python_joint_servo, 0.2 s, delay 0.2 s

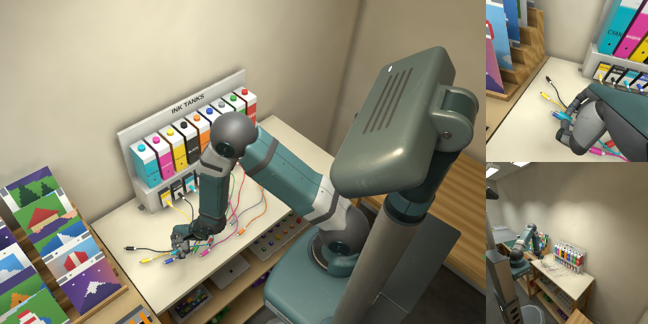R joints -22 46 129 -29 50, 470 207 76, -6 47 -88, 94 -28 -21, 2, tips 18 34 106, 19 57 108, 7 45 63. Torso joints 788. Base. Camera -110 531 1197, 46 -50 -74, -73 -68 1
arm.servo_j([-0.390, 0.811, 2.252, -0.511, 0.872])
arm.gripper.move(0.002)
arm.move_thumb(0.018, 0.034, 0.106)
arm.move_index(0.019, 0.057, 0.108)
arm.move_middle(0.007, 0.045, 0.063)
torso.move(0.788)
base.move(0.000, 0.000, 0.000)

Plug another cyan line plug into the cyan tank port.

arm.servo_j([-0.331, 0.757, 2.219, -0.358, 1.091])
arm.gripper.move(0.000)
arm.move_thumb(0.018, 0.038, 0.104)
arm.move_index(0.020, 0.051, 0.105)
